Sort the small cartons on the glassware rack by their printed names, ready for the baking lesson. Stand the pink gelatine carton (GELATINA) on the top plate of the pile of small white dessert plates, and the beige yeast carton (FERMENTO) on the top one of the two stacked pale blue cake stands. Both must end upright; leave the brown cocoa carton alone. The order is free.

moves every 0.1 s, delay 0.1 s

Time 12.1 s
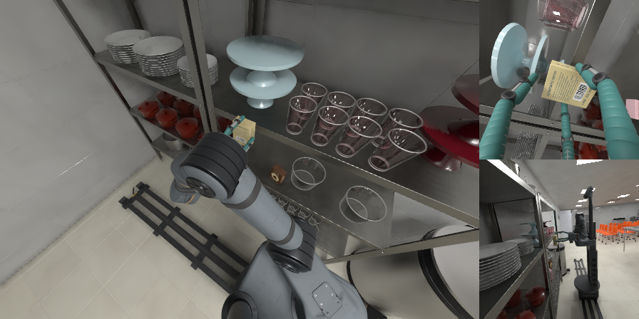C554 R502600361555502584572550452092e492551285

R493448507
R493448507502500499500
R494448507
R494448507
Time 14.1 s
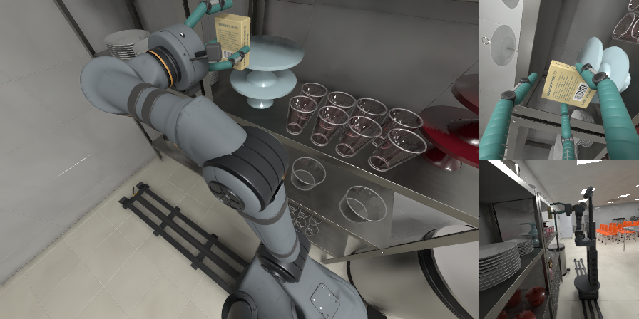C554 R494531370555500584573550453092e503541277

R520502528500500501500
R521501532
R522500533
R522500532
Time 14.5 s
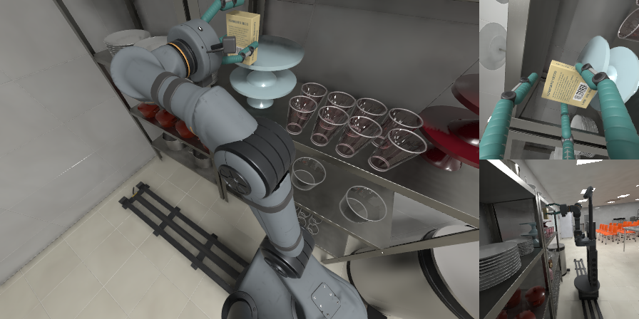C554 R501531381555500583572550452092e506542283

R521500531
R520499530
R518500527
R516500524
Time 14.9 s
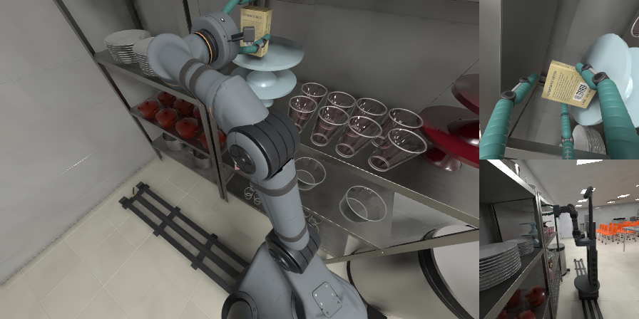C554 R510531395555500583572550452092e510544292

R513501520
R510503516
R507506511
R504508506
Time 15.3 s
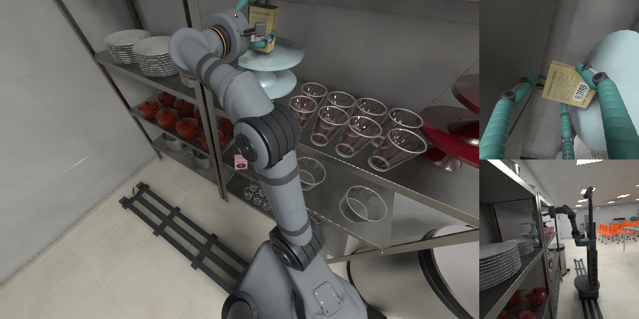C554 R516532404555500584572550453092e512546298

R501507503
R500504501
hold
hold
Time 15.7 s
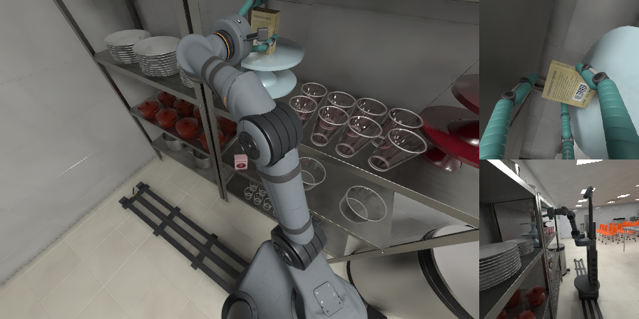C554 R518535406555499584572550453092e513546299

R500502499499500500518
hold
hold
hold
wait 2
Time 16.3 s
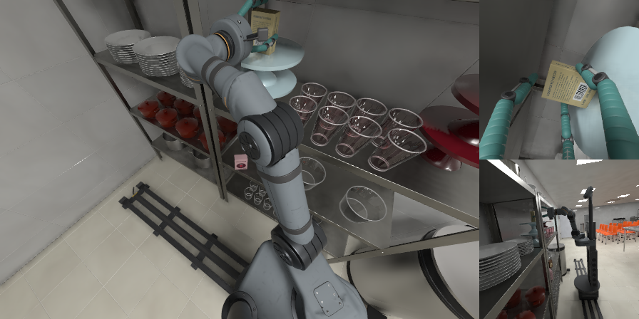C554 R518535406555499584573550453092e513546299

R500501500
hold
hold
hold
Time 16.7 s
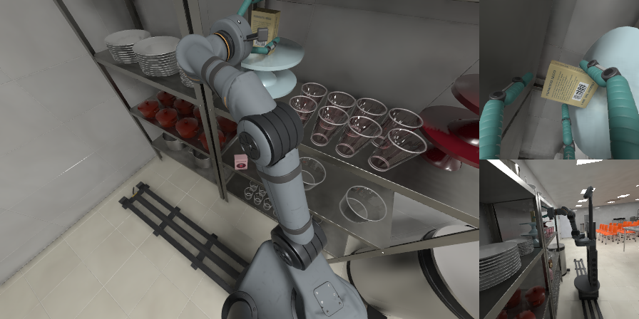C554 R518535406555500584573550453110e513546299

R497500495
R490500485
R483499475
R478499467
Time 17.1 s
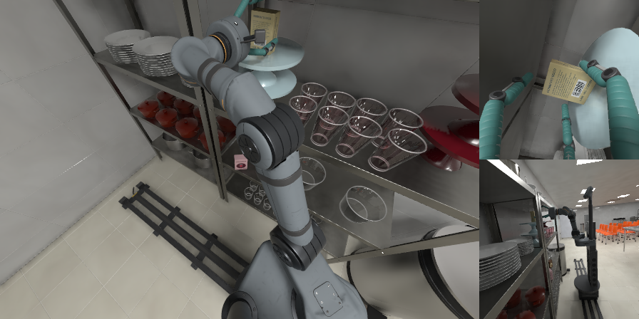C554 R515535402555500584573550453110e513545296

R475499462
R472500458
R473508458500500501500
R476520462500499501500
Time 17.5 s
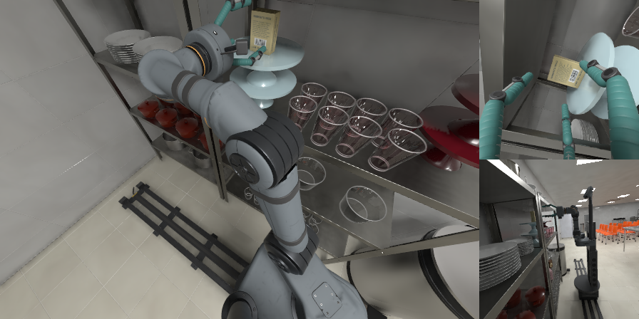C554 R504535385554500584573550453110e509542286

R483533471500497500500
R491544481499496500500
R497551489498495501500
R500554494498495501500
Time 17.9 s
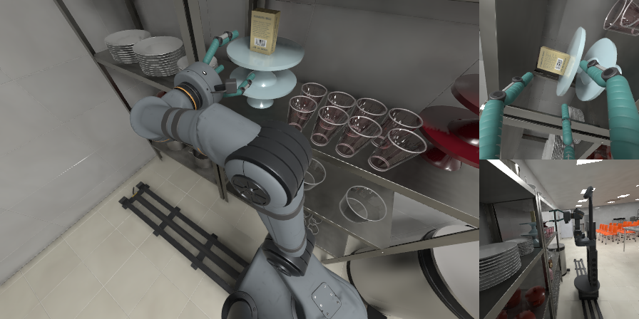C554 R497551373549500587576550458110e510539279

R501553496498495501500
R500553496498494501500
R500553496498494501503
R501553495497495501500
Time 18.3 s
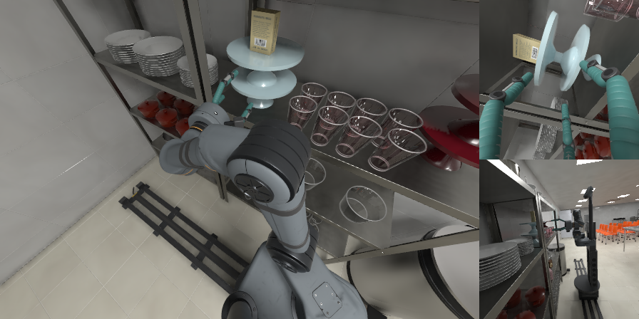C554 R497574371541501591579550465110e510540280

R502554496497495500504
R501553496498494500500
R502553497498494501500
R502553497497494501500
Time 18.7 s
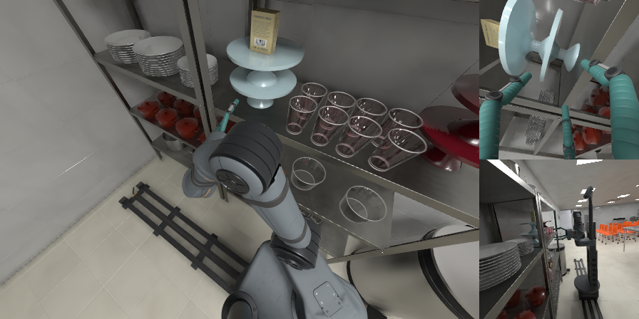C554 R498597369532502595582550471115e503545285

R502553497497494501504
R503552498498494501500e479531515
R503553498498494500500e481539514
R503553499498494500500e485542512
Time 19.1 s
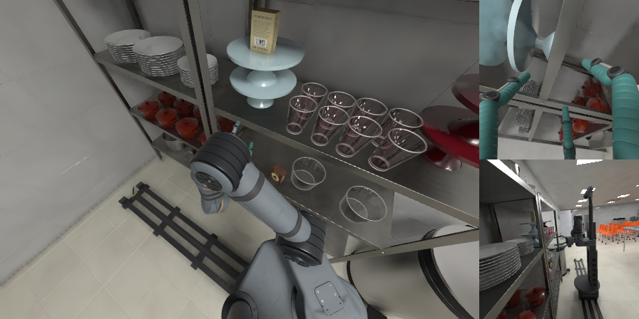C554 R499620368523504597584550478119e492557292

R503553499497494501500e485544510
R502553500497494501500e485547512
R502553500498494500500e489550510
R502553500498494500500e491553510
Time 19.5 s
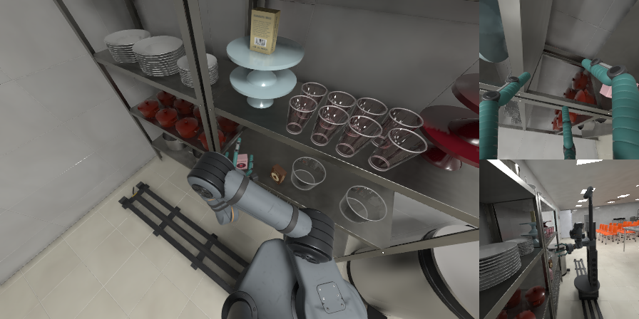C554 R500643368514505599585550485119e485578297

R503552500498494500500
R502552500498494500500
R503552499498493500500
R504551498497493500500
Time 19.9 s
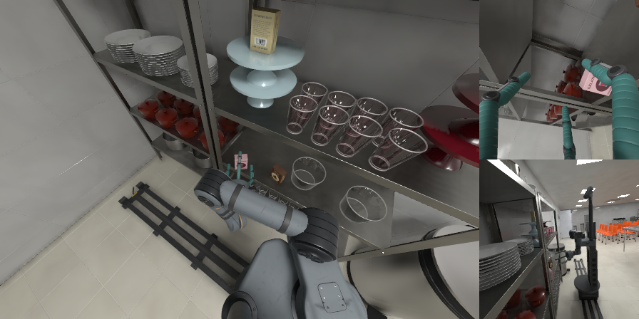C554 R501666368505506600586550492119e482602301

R504547500497493500500
R502542504498493500500
R502535510499495500500e528527507
R501527517498496500500e536516508
